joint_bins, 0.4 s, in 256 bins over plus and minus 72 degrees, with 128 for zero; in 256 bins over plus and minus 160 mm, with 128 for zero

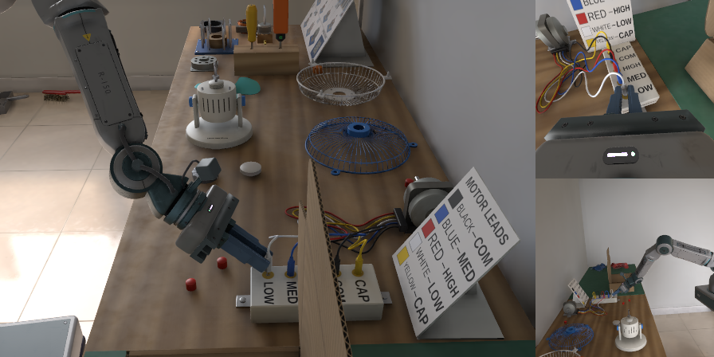R joints 4 63 -36 94 -32 -35 -126, 707 -330 65, 76 -31 -57, -38 -93 0, 10. Torso joints 542. Camera 629 -919 589, 13 83 -54, 99 -15 -1

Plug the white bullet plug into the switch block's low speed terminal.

128 130 128 127 130 127 127 1 128
